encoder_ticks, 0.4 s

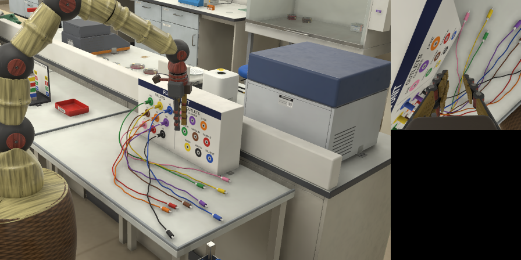R joints 14 6 26 89 7 53 38, 605 -116 200, 13 7 -99, -82 -55 -14, 34. Torso joints 131. Base. Camera -499 -1369 889, 63 67 -39, 74 -67 4
2210,2114,2341,3063,2129,2650,2481,34,131,0,0,2048

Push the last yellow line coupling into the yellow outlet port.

2337,2150,2355,3044,2147,2582,2612,34,131,0,0,2048
